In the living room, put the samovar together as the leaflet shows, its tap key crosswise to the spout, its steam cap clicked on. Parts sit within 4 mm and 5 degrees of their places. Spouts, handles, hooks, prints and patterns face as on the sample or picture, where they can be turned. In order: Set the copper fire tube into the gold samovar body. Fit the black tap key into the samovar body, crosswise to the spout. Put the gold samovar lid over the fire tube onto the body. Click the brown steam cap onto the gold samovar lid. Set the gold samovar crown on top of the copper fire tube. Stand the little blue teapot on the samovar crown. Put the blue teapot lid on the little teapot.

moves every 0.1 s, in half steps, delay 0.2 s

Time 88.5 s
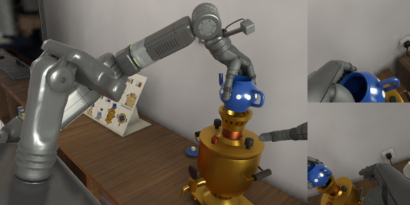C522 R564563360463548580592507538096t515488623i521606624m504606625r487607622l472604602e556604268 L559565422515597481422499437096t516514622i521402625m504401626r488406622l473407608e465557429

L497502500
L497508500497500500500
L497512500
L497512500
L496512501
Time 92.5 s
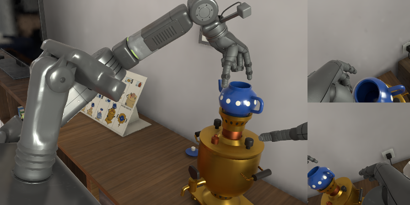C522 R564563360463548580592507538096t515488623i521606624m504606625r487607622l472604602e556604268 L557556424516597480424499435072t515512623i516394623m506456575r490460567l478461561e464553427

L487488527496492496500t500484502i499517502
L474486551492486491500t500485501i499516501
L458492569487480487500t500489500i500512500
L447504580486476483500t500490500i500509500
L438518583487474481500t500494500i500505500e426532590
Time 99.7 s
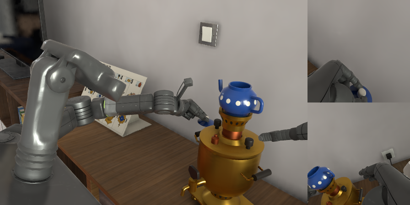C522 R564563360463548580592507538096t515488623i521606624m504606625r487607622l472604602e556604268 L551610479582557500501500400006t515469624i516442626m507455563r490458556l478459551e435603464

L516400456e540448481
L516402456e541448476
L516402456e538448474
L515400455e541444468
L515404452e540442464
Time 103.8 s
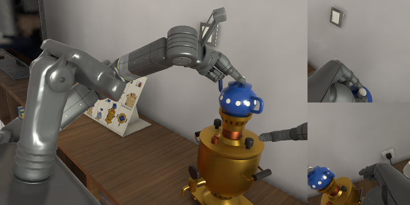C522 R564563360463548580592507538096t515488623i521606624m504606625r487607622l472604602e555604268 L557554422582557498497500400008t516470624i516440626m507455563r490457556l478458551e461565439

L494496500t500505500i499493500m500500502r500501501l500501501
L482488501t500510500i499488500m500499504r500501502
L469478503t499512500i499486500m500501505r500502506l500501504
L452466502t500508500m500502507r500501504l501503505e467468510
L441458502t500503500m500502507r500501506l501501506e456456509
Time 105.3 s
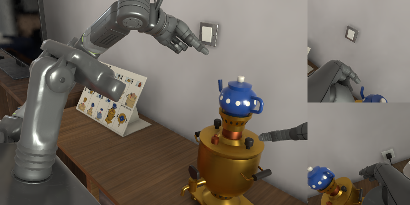C522 R564562360463548580592507538096t515488623i521606624m504606625r487607622l472604602e556604268 L529535422582557498497500400028t515483625i515424626m507457574r490460566l479461560e442550444

L497498500500498500500
L497498500
hold
hold
hold
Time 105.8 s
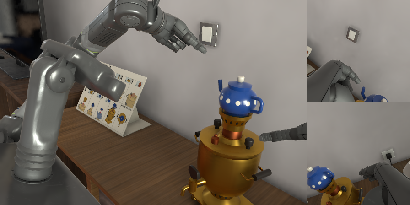C522 R564563360463548580592507538096t515488623i521606624m504606625r487607622l472604602e556604268 L528534423582557499498500400028t515483625i515424626m507457574r490460566l479461560e441549444

hold
hold
hold
hold
hold
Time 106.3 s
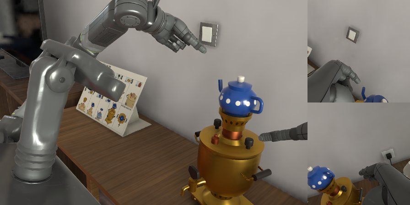C522 R564563360463548580592507538096t515488623i521606624m504606625r487607622l472604602e556604268 L528534423582557499498500400028t515483625i515424626m507457574r490460566l479461560e441549444

hold
hold
hold
hold
hold
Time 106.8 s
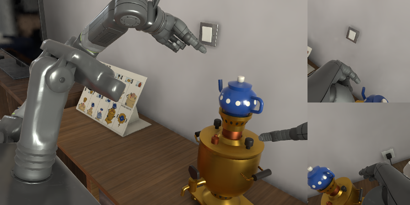C522 R564563360463548580592507538096t515488623i521606624m504606625r487607622l472604602e556604268 L528534423582557499498500400028t515483625i515424626m507457574r490460566l479461560e441549444

done
